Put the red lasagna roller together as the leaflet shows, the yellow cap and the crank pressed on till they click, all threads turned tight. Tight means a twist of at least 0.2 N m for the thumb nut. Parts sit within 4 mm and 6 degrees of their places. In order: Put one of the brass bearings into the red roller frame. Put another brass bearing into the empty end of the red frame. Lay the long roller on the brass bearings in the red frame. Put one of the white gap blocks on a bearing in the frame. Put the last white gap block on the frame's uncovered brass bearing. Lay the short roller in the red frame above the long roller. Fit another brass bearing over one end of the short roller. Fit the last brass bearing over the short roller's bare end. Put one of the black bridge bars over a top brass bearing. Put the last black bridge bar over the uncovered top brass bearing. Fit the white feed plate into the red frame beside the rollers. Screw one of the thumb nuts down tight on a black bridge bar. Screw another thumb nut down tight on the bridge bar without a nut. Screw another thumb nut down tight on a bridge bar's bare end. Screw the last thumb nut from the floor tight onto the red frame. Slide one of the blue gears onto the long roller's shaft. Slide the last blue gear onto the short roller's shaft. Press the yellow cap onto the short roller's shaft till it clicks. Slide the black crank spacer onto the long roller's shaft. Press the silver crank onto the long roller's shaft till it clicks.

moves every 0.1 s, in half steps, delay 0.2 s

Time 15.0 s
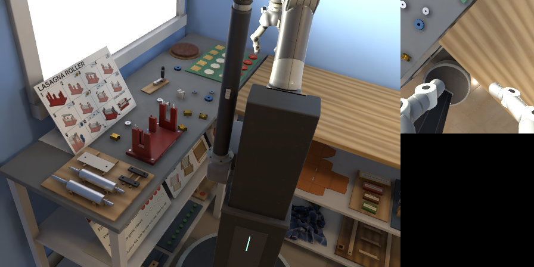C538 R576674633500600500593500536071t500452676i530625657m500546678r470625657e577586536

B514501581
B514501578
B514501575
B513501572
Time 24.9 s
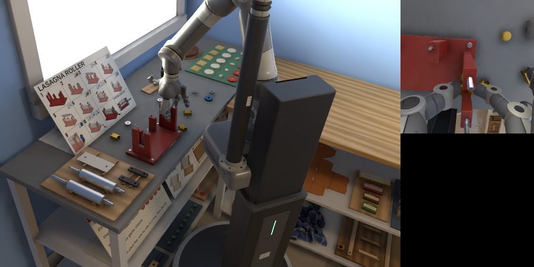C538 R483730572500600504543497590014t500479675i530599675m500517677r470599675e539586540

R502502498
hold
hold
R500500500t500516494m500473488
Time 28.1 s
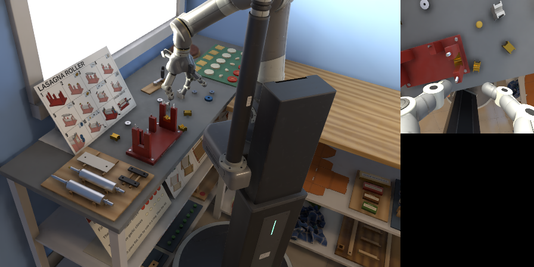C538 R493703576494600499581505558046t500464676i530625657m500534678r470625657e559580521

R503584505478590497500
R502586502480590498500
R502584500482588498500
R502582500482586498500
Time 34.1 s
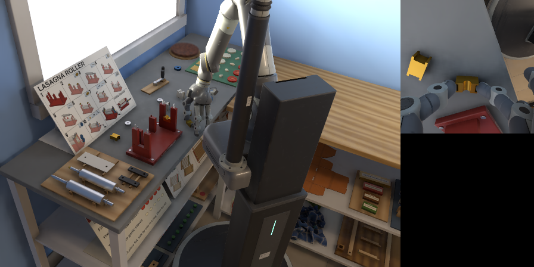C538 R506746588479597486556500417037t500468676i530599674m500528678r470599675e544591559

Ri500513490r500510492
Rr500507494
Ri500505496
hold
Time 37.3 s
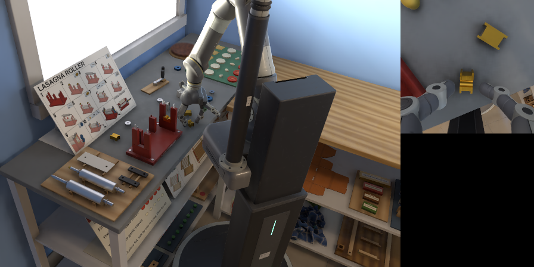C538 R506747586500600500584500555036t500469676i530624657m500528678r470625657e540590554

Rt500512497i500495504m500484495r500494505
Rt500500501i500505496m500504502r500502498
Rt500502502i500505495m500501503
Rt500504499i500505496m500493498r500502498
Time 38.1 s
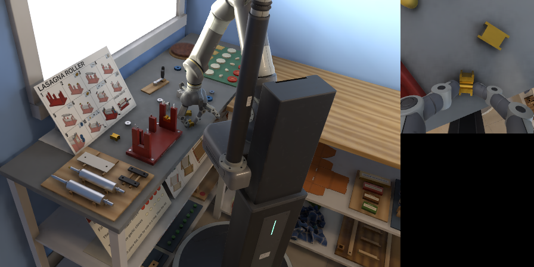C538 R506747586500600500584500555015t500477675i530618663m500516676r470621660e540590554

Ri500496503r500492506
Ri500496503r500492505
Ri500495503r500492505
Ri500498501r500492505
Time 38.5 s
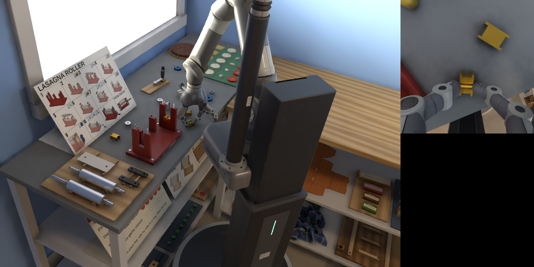C538 R506747586500600500584500555014t500478674i530611668m500516676r470612667e540590554

Rr500492505
R500490500i500497502r500492504
R500474500i500495503r500493504
R500454498500498500500i500496502r500494503
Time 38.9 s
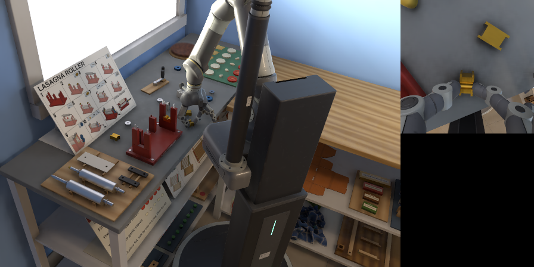C538 R506746586500600500584500555014t500478674i530607671m500516676r470601674e540590554

R502434498500494500500
R502414500500490500500i500498501
R500396500500486500500i500497502
R498384500500484500500
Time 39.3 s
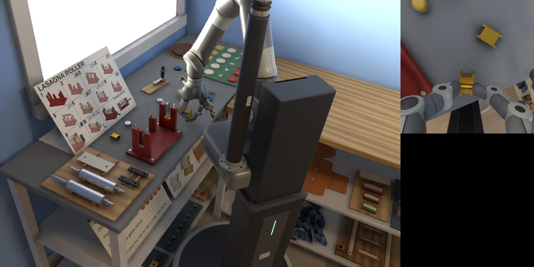C538 R506735586500600501582500557014t500478674i530603673m500516676r470595676e548584542

R498380500498484500500
R487392485498482500500i500500499
R466418460498480500500
R445450433498482500500i500500499
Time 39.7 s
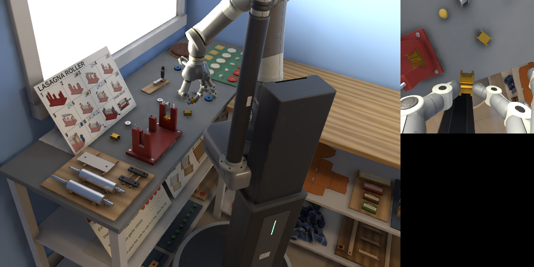C538 R506710586499600501575500567014t500478674i530600675m500516676r470595676e558580523

R431478414498482500500i500496502m500470486
R426498406500482500500
R424506406500484500500
R424510404498484502500
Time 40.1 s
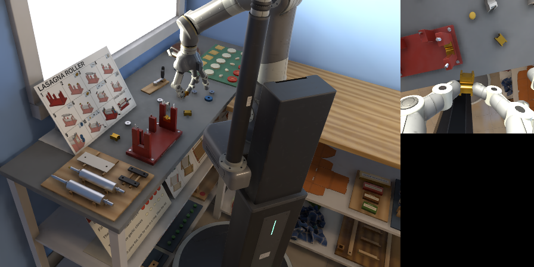C538 R491700567499600502563499578014t500479674i530597675m500516676r470595676e560580517

R424514406498484502500
R424516406500484502500
R424518406500484502500
R429518411500484502500
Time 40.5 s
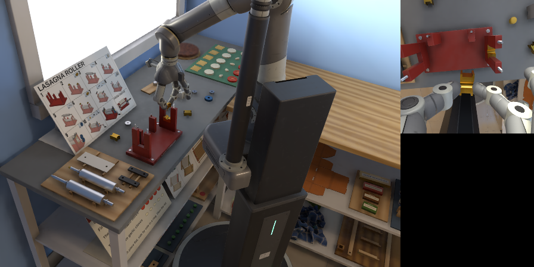C538 R477703549500600501554499584014t500479674i530596676m500516677r470595676e554580521

R439520421498484502500
R455526443497488503500
R476534470
R494530490500500502500
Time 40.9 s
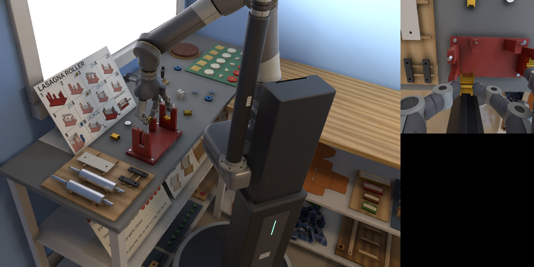C538 R462707530499600501544499590014t500479674i530596676m500516677r470595676e543582527

R500514500
hold
hold
hold
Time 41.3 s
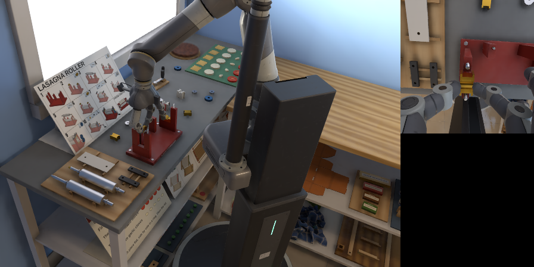C538 R460712528498600501543500590014t500479674i530596676m500516677r470595676e540583529

R500502498504500499500
R500502498508500500500
R500502498506500499500
R502504500
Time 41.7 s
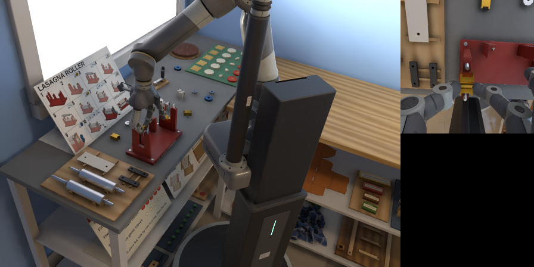C538 R461713527499600503543498590014t500479674i530596676m500516677r470595676e540583528

R502506500
R500506500
R500506500
R500506500
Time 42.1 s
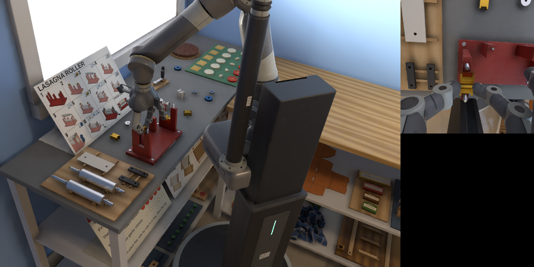C538 R461714527499600505543496590014t500479674i530596676m500516677r470595676e539584529

hold
hold
hold
R500514500
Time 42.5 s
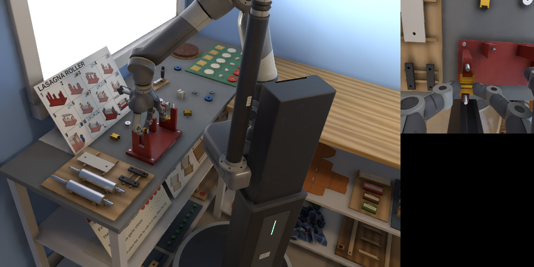C538 R461715527499600505543496590014t500479674i530596676m500516677r470595676e538584529

R500530500
R500542500
R500548498
R500548498
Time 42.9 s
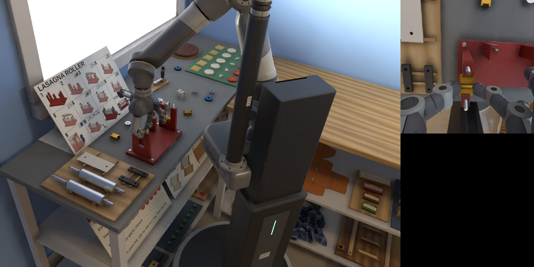C538 R461722527499600505543496590014t500479674i530596676m500516677r470595676e534585531

R500546500
R500536500
R500522498t500520492i500499500m500469484
R500510498
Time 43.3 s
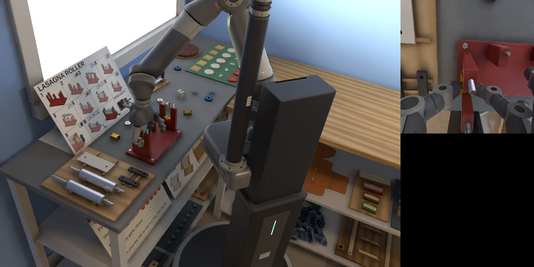C538 R461731527499600505543496590014t500479674i530596676m500516677r470595676e527589534

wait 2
Rt500515494m500476489
Rt500505498m500491497
Rt500499500m500501500
Rt500498500m500502500
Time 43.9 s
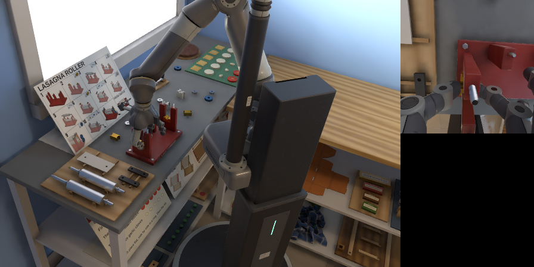C538 R461732527499600505543496590015t500479674i530595676m500517677r470595676e526589534

Rt500497500m500502500
Rt500496500m500503500
Rt500489500i500514492m500512500r500514492
Rt500491501i500520489r500519489
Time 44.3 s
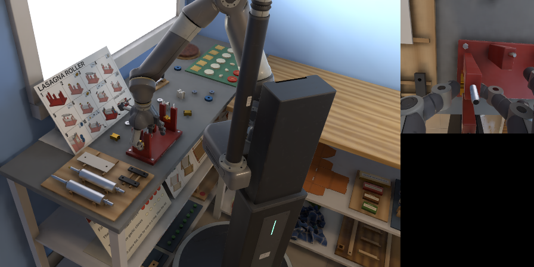C538 R461732527499600505543496590022t500476675i530595676m500521677r470595676e526589534

Rt500493501i500520488r500520488
Ri500516488m500503501r500517488
Ri500511491r500511491
Ri500508494r500507494
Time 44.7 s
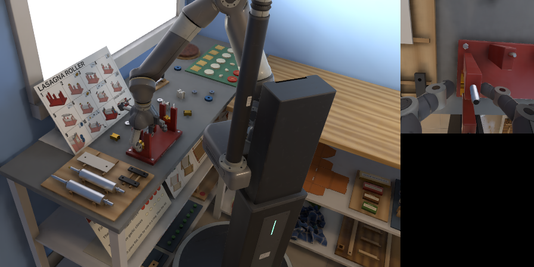C538 R461732527499600505543496590040t500467675i530614665m500531677r470615665e526589534

hold
Rr500502498
R500496500t500499500
R502478500e516494503
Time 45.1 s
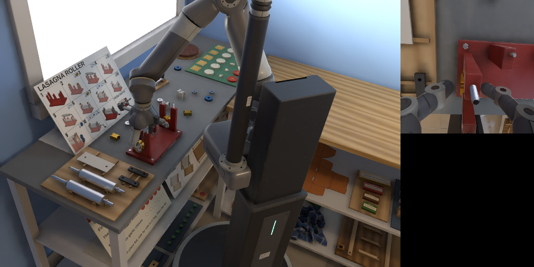C538 R461732527499600505543496590042t500467676i530625657m500532678r470624658e526589534

R502456500e531486497
R502434502e545480483
R498422500e551480474
R495422495498496498500
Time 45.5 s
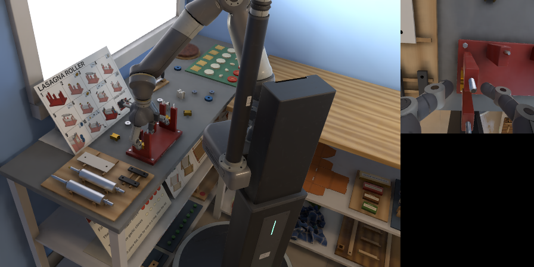C538 R461723527499600505543496590042t500466676i530624657m500532678r470624657e533586533

R492430488498488498500
R481454475501464496500
R470480461501438494500
R458496450502420492500
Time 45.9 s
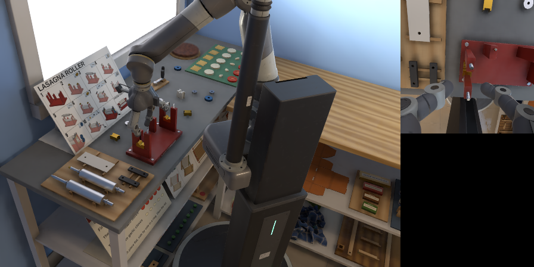C538 R459709525499600505536496593042t500466676i530624657m500532678r470624657e540583528

R453500443502410492500
R454500439502408492500
R454502437502408492500
R452512439500406490500
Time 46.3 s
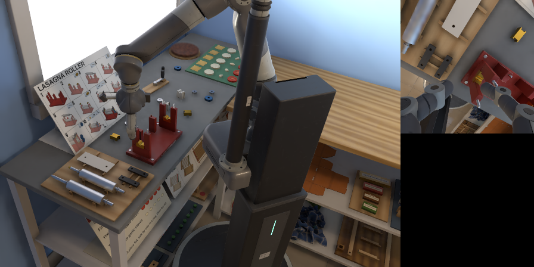C538 R450708514501600507473494596042t500466676i530624657m500532678r470624657e529587532

R453522443498408489500
R454530445498408491500
R456534446498408491500e424552512
R459538444498408489500
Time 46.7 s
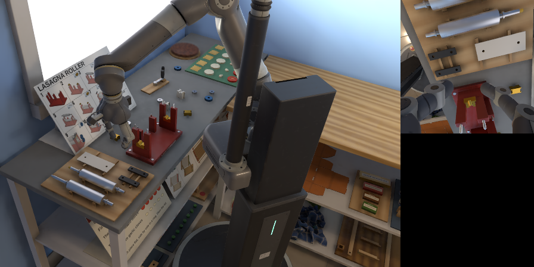C538 R439711500504600508416499554042t500466676i530624657m500532678r470624657e512597535

R456540446496408489500
R457538444496408491500
R459536444498408491500
R459536444498408491500
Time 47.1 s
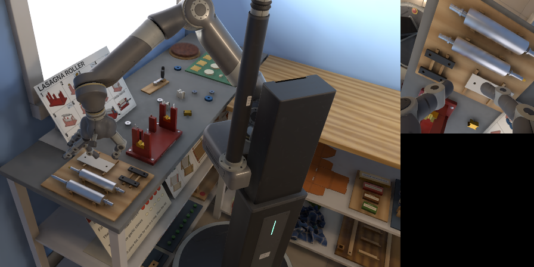C538 R429721486506599509403508476042t500466676i530624657m500532678r470624657e496610534

R458536446498412491500
R465534456497422493500e457554470
R473530464497436493500e468546477
R482530478498460498500e477532483
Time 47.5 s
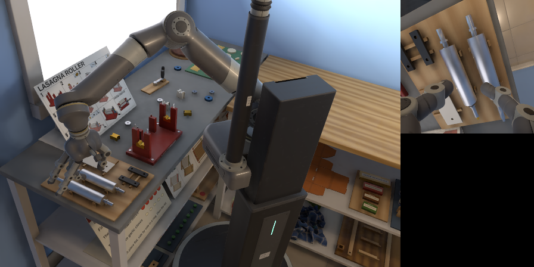C538 R421728476507599512435513426042t500466676i530624657m500532678r470624657e484623527

R490530488500482500500e486520491
R498518498
R500504500
hold
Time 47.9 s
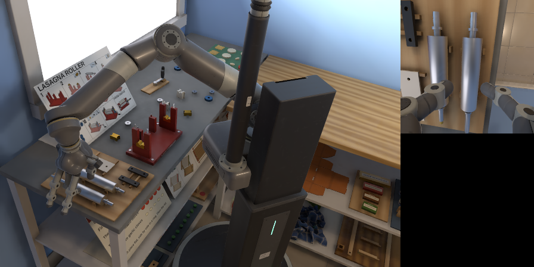C538 R417734471507599513457515411042t500466676i530624657m500532678r470624657e480628524

hold
R500512500
R502524500
R502532500
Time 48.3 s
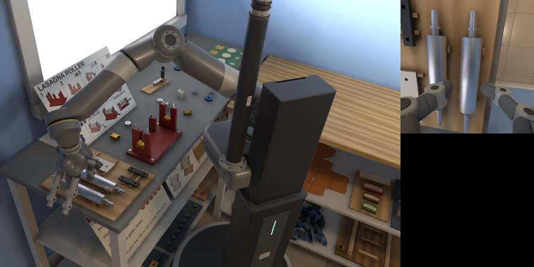C538 R417735472506599513456514411042t500466676i530624657m500532678r470624657e480629524

R502532500
R502526500
R500520500
hold
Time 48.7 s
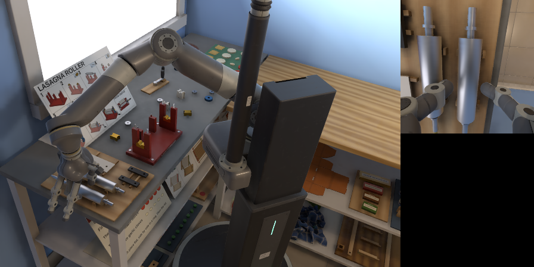C538 R417742472507599513456514411042t500466676i530624657m500532678r470624657e478632524

hold
R502500500m500501500
hold
Rt500504500m500496500
